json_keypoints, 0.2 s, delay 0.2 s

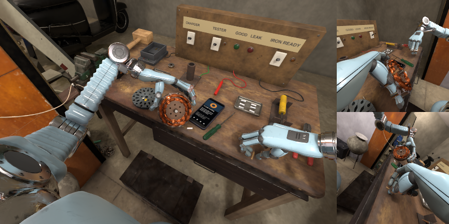R 474 -92 777, -1 -2 -100, 10 100 -2, 13, tips 16 75 126, 25 104 128, 7 104 127, -10 63 72, -21 61 63. L 487 210 823, -45 -37 -81, -66 75 3, 108, tips 16 -13 121, 25 -165 121, 7 -165 122, -11 -166 117, -28 -163 96. Camera 156 39 1223, 56 32 -76, 50 -87 0
{"right": {"points": [474.4, -90.0, 896.8, 472.0, -108.4, 777.2, 475.1, -75.9, 776.5], "thumb": [15.9, 74.7, 126.2], "index": [25.3, 103.8, 127.7], "middle": [6.8, 103.9, 127.3], "ring": [-9.7, 63.2, 71.8], "little": [-20.7, 60.5, 62.9]}, "left": {"points": [540.6, 254.1, 920.5, 444.1, 257.6, 824.7, 529.2, 162.0, 821.1], "thumb": [15.8, -12.6, 120.9], "index": [24.9, -164.7, 121.4], "middle": [6.8, -164.7, 121.5], "ring": [-11.4, -165.6, 116.8], "little": [-28.1, -162.9, 95.6]}}

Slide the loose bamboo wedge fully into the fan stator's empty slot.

{"right": {"points": [473.5, -90.2, 893.0, 471.7, -104.8, 773.3, 474.1, -80.3, 772.8], "thumb": [15.8, 79.2, 126.2], "index": [25.2, 99.4, 127.2], "middle": [6.8, 98.9, 127.3], "ring": [-10.0, 63.4, 71.7], "little": [-19.5, 60.5, 62.6]}, "left": {"points": [540.3, 254.3, 920.5, 443.8, 257.8, 824.7, 528.9, 162.2, 821.1], "thumb": [15.6, -12.5, 120.8], "index": [25.0, -164.7, 121.3], "middle": [6.8, -165.4, 121.7], "ring": [-11.4, -165.4, 116.9], "little": [-28.0, -162.9, 95.6]}}
